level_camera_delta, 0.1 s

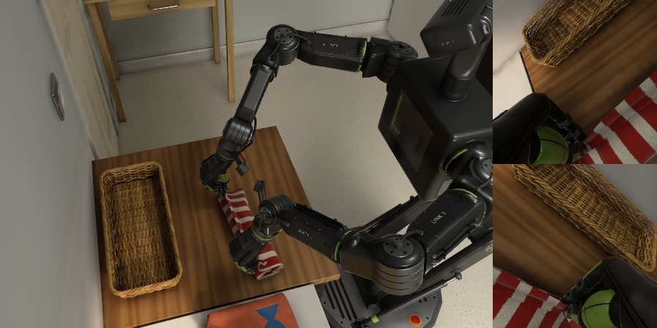R -70 1097 830, 24 97 6, -94 25 -24, 0, tips 15 41 125, 25 50 126, 3 52 126, -12 47 122, -28 49 109. L 14 1099 613, 25 97 5, 94 -25 23, 0, tips 15 -38 125, 22 -52 126, 4 -48 126, -13 -47 121, -27 -49 110. Base. Camera 1156, 0 76 65, 100 0 0

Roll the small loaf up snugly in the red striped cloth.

R498524501500500499500t503525490i495487495m501492496r500500500l500501500 L500523499501500499501t502475490i498516493m501507496r500500500l500500500 B500500500
